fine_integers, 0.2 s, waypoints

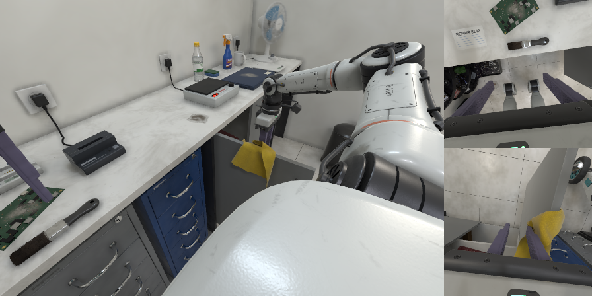R 307 -669 728, 0 0 -100, 0 100 0, 42. L 441 -7 974, 0 0 -100, 0 -100 0, 128. Camera 117 -72 1198, 43 -66 -61, -84 -55 0
30680,-66939,72779,-74,31400,9,4249,44068,-662,97361,31411,29,4,12800

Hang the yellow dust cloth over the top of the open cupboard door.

30749,-68455,75837,-63,31398,6,4950,44070,-659,97361,31410,30,4,12800
